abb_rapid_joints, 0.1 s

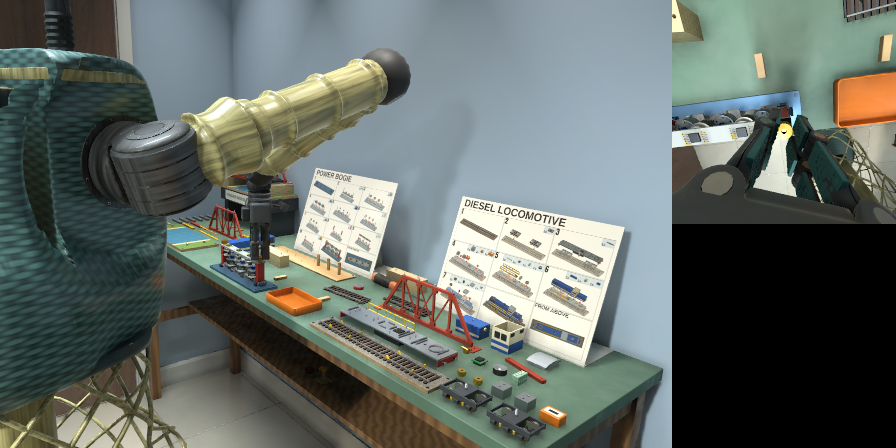R joints 111 17 57 111 101 59 -52, 624 65 106, 0 0 -100, -68 -73 0, 18. Torso joints 672. Base. Camera -486 -907 529, 82 53 -22, 55 -84 3
MoveAbsJ [110.8,16.9,56.7,110.8,101.2,58.6,-52.5], vmax, fine, tool0;
g_MoveTo 18.5;
Set_torso [672.1];
Set_base [0.0,0.0,0.0];

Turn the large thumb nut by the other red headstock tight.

MoveAbsJ [112.4,15.9,54.9,110.8,102.7,56.8,-26.5], vmax, fine, tool0;
g_MoveTo 15.5;
